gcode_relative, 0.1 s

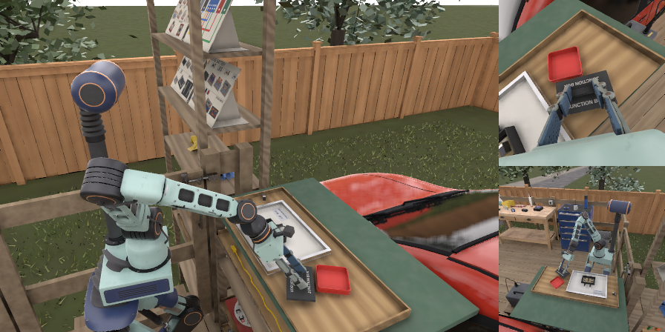R 471 -270 934, 59 -22 -78, -36 -93 0, 49. Camera 119 -931 1678, 25 85 -46, 96 -27 1

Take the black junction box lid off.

G91 G1 X-0.2 Y-0.3 Z-6.8 A0.0 B0.0 C0.0 S39.5
